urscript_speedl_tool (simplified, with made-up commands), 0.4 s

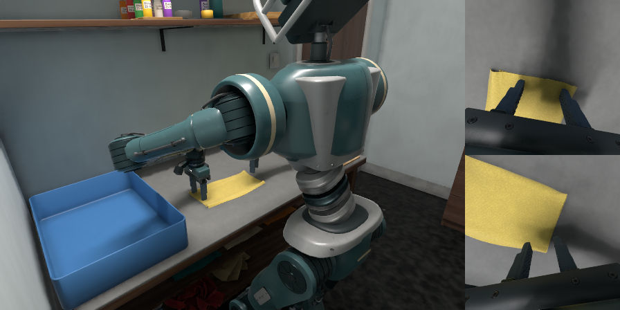R 70 503 1032, -3 100 5, 37 -4 93, 37. L -147 552 921, 0 100 1, -62 0 78, 60. Base. Camera 570, -1 40 92, 100 4 0

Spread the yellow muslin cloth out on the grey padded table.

right: speedl(in_tool([-0.032, -0.006, -0.018, -0.01, 0.00, 0.62]), a=5)
right: rq_move(170)
left: speedl(in_tool([0.000, 0.000, 0.000, 0.00, 0.00, 0.00]), a=5)
left: rq_move(116)
set_base([0.000, 0.000, 0.000])
